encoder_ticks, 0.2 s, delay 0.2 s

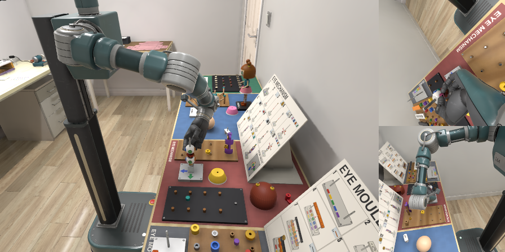R joints 80 13 -127 83 89 -109 -31, 405 -188 110, 0 -100 0, -50 0 -86, 2, tips 17 33 107, 18 58 108, 6 44 64, -10 42 58, -22 41 53. Torso joints 754. Base. Camera 473 -872 615, -8 85 -52, 100 8 -4
2964,2195,605,2995,3066,809,1699,2,17,33,107,18,58,108,6,44,64,-10,42,58,-22,41,53,754,0,0,2048

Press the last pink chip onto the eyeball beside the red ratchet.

2967,2209,601,3005,3058,814,1695,0,17,40,104,19,51,105,6,45,63,-10,42,57,-22,42,52,754,0,0,2048
